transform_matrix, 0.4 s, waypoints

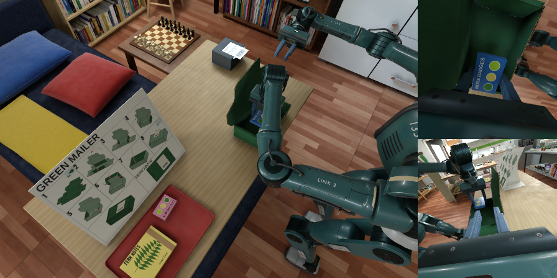R 555 -203 1027, -1 97 -25, 100 1 0, 29. L 499 16 923, 2 0 -100, -100 -4 -2, 54. Base. Camera 322 618 1704, 30 -44 -85, -82 -57 0
right matrix: 0.002 1.000 -0.007 0.555 0.251 0.006 0.968 -0.203 0.968 -0.004 -0.251 1.027; gripper: 0.029
left matrix: 0.036 -0.999 0.019 0.499 -0.999 -0.036 0.001 0.016 0.000 -0.019 -1.000 0.923; gripper: 0.054
base: 0.000 0.000 0.000

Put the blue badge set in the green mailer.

right matrix: 0.002 1.000 -0.007 0.555 0.250 0.006 0.968 -0.203 0.968 -0.004 -0.250 1.027
left matrix: 0.036 -0.999 0.025 0.503 -0.999 -0.036 -0.005 -0.023 0.006 -0.025 -1.000 0.917; gripper: 0.048
